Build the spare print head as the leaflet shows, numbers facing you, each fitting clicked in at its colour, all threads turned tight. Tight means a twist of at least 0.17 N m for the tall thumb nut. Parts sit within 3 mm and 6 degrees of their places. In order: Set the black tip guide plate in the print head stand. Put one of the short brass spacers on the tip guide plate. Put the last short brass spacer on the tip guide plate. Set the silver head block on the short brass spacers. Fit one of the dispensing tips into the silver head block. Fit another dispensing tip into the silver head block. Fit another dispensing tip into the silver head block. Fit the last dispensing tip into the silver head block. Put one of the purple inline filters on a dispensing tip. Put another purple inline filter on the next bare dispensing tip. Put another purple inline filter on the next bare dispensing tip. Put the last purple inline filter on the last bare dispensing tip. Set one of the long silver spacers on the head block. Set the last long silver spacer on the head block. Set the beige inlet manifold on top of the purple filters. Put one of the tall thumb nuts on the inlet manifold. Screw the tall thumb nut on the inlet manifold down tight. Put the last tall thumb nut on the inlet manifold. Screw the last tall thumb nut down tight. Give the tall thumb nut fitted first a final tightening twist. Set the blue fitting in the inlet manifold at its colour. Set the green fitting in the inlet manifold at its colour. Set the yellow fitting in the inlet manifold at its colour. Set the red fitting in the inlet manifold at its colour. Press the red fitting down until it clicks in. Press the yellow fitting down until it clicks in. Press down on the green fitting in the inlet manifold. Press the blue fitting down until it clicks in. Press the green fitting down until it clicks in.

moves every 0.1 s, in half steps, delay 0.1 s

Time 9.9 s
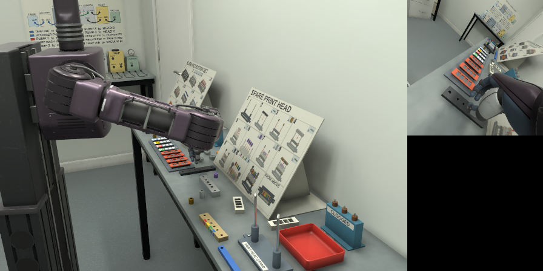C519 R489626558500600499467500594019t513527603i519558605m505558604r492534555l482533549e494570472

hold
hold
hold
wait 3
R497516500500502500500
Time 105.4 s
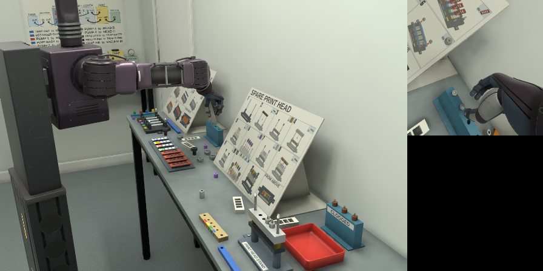C519 R505609641500600499577500564026t513520605i520558605m505559605r492534555l482533550e489552558

hold
hold
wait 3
R496500498
hold
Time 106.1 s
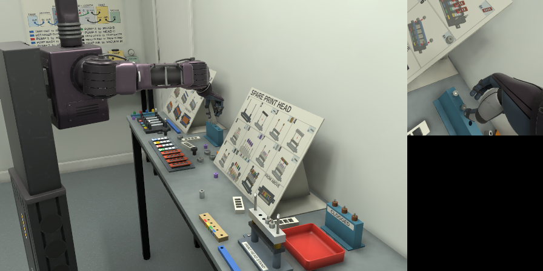C519 R505610641501600500577500564026t513520605i520558605m505559605r492534555l482533550e489553559

hold
hold
R496514498
R494528497
R493536498
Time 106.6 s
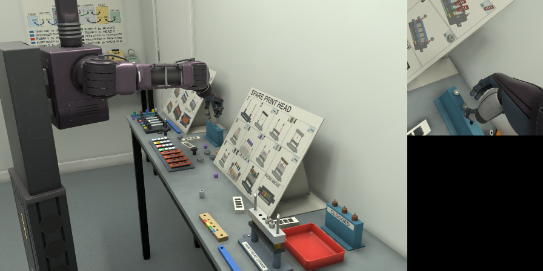C519 R505612641500600500577500564026t513520605i520558605m505559605r492534555l482533550e489554558

R494530500
R496518498
R497506500
hold
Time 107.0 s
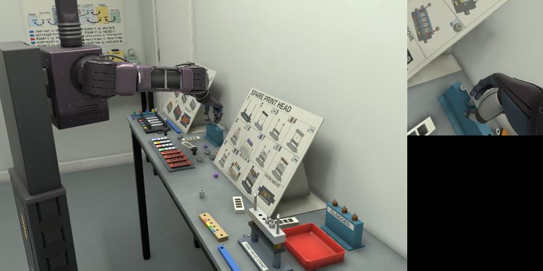C519 R504617640501600500577500564026t513520605i520558605m505559605r492534555l482533550e488557559

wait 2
Rt500506500i500495500m500495500
hold
Ri500495500m500495500
Rt500505500i500495500m500495500
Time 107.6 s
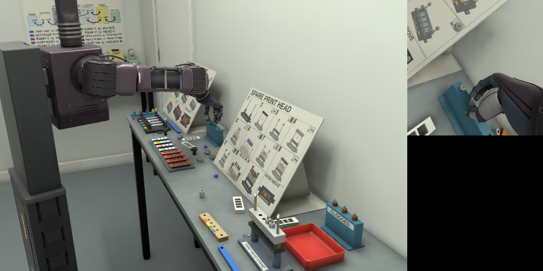C519 R504617640501600500577500564018t513524605i520555605m505555605r492534555l482533550e488557559

Rt500505500i500495500m500495500
Rt500505500i500495500m500495500
Rt500505500i500495500m500495500
Rt500501500i500499500m500495500
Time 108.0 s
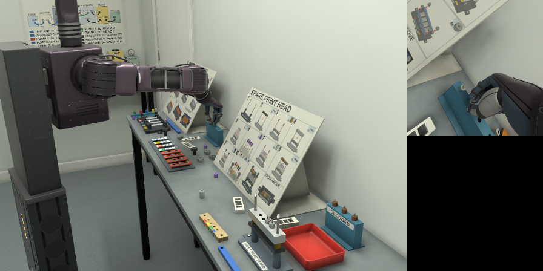C519 R504617640501600500577500564008t513529605i520550606m505550605r492534555l482533550e488557559

Rt500506498i500498499m500498499
Rt501511496i499496498m500497498r500500498l500500498
Rt501510497m500498498l501500498
Rr500500497
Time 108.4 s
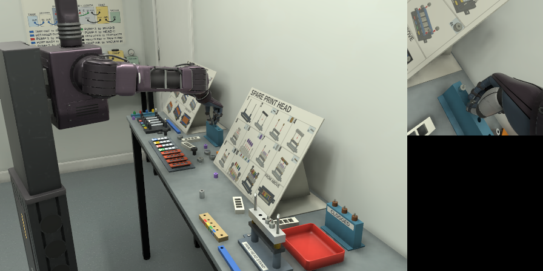C519 R504617640501600500577500564006t513530605i520548605m505549606r492534555l482533550e488557559

R497488500l501500498
R499470499m500496498r500500498
R499446499
R497426500r500500498l500500498
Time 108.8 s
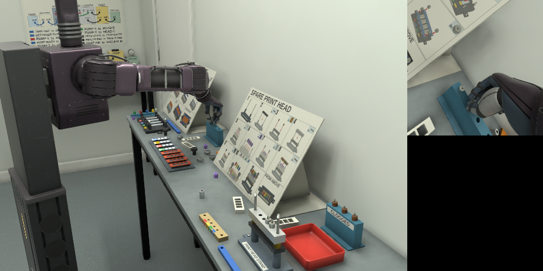C519 R504615640501600500577500564006t513530605i520548605m506549605r492534552l483533547e488556558

R499416499r500500498e510448493
R499414496m499496498r500500498l500500498
R504422480t500509497r500501498l500501498
R512432459
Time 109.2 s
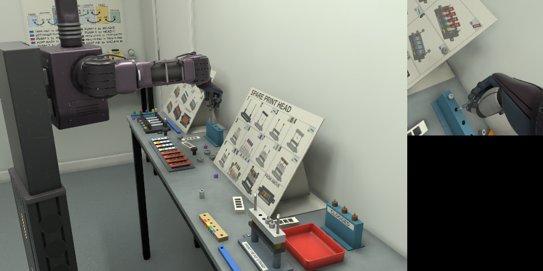C519 R505600640501600500577499564006t513530605i520548605m506549605r492533550l483533545e490547557

R521442432e541458435
R525450406t501510497i499495498m500495498r499501499l500501499e546444411
R526462389501502501500e547450392
R526470381e542466386
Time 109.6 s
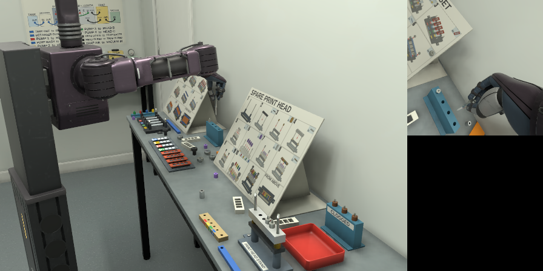C519 R508588629501600500577499564005t513531605i520548605m505549605r492535548l482534544e498539546

R525478379r500501499l500501499e533480383
R525480379
R522482379
R521484378
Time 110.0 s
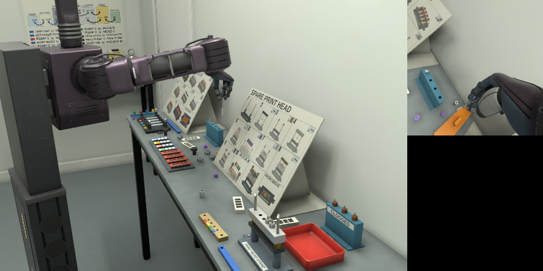C519 R514583606500600501577499563005t513531605i520548605m505549605r492536547l482535543e505533523

R520488376
R518490378497502500500e488500378
R518490378e478498379
R518490378
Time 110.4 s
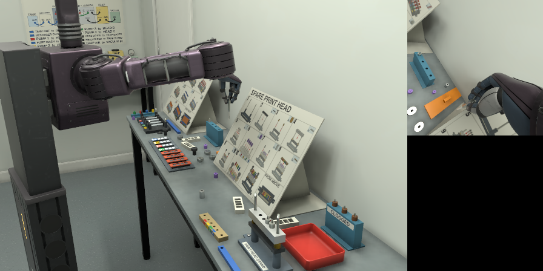C519 R519581582501600501578499563005t513531605i520548605m505549605r492536547l482535542e505534498

R515490378499500501500
R515492378
R515492378
R512494377
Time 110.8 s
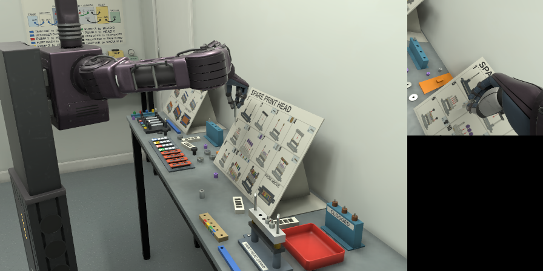C519 R523579555500600501578499563005t513531605i520548605m505549605r492536547l482535542e495537470

R511494379
R511494379500502500500
R511494379
R510496377
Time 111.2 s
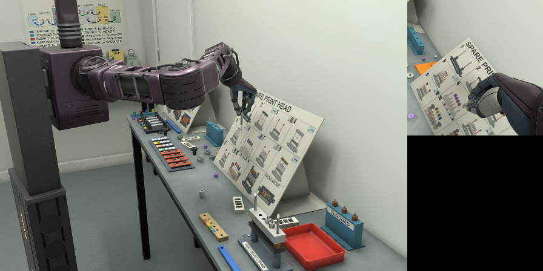C519 R525578534500600501578499562005t513531605i520548605m505549605r492536547l482535542e485542455

R510496377
R510498377497502500500
R508498379
R508500379e432530467
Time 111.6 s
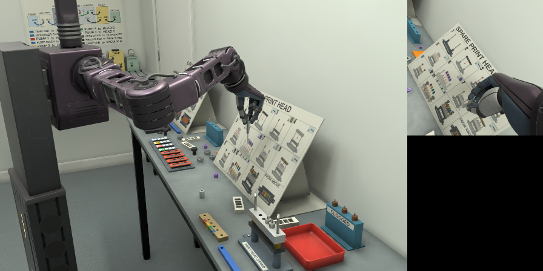C519 R528577509500600501579499562005t513531605i520548605m505549605r492536547l482535542e469547443

R507500377
R505502378
R504506377e446496479
R502506378
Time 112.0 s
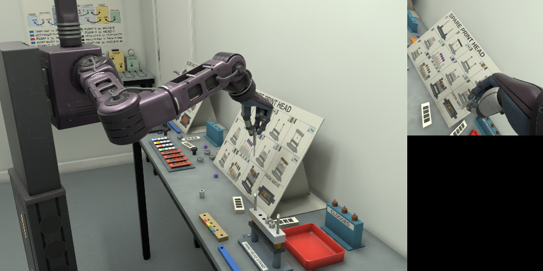C519 R529577485500600501579499561005t513531605i520548605m505549605r492536547l482535542e457552437

R501510377e461484487
R500512378e471490492
R497522384e478486493
R496530395e486494497
